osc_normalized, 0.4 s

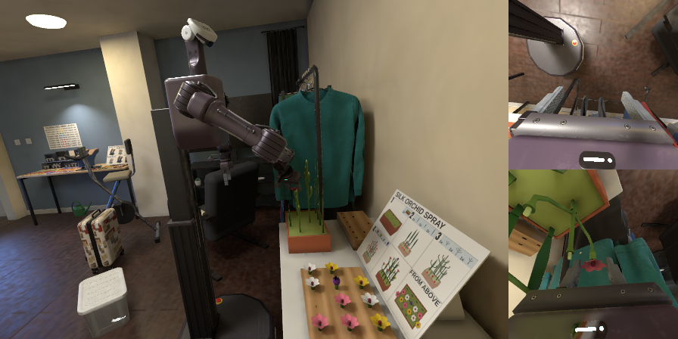R 425 147 195, 31 49 -81, -85 53 0, 47. L 46 365 209, 0 0 -100, 0 100 0, 110. Base. Camera 310 -1071 614, -7 97 -24, 99 4 -10

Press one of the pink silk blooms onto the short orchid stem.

[0.003, -0.008, 0.071, 0.000, 0.000, 0.000, 0.33, 0.000, -0.002, 0.001, 0.000, 0.000, 0.000, -1.00, 0.000, 0.000, 0.000]
